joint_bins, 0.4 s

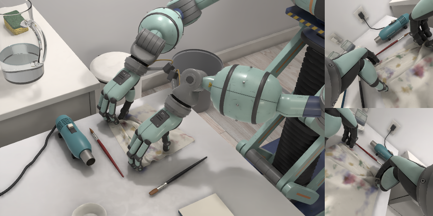R joints 53 27 -52 85 31 -67 35, 680 -139 12, 9 2 -100, 98 16 9, 4, tips 16 40 120, 21 57 123, 4 61 123, -12 60 122. L joints 75 14 -84 73 40 -70 67, 676 19 14, 1 1 -100, -100 -2 -1, 80, tips 15 0 125, 21 -94 125, 4 -96 125, -12 -91 122. Torso joints 275. Camera 1090 647 786, -44 -63 -64, -84 54 5

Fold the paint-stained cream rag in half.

128 128 128 128 128 128 128 31 127 125 130 128 128 129 128 127 128 128 124 128 128 128 128 128 128 128 128 216 128 128 128 128 128 128 128 128 128 128 128 128 128
